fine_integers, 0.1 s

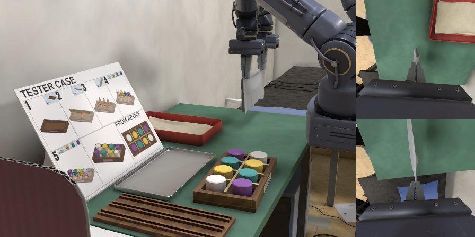R 438 -265 188, 0 1 -100, 100 5 0, 2. L 428 -76 189, 0 0 -100, 100 6 0, 2. Base. Camera -117 1307 472, 49 -83 -28, -86 -50 -2
43828,-26459,18797,-21651,-22723,-89,205,42775,-7631,18895,-21569,-22826,36,204,0,0,0

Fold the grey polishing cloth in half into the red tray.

44051,-26544,18691,-21644,-22713,-45,507,42984,-7672,18801,-21553,-22808,39,472,5216,86,-1
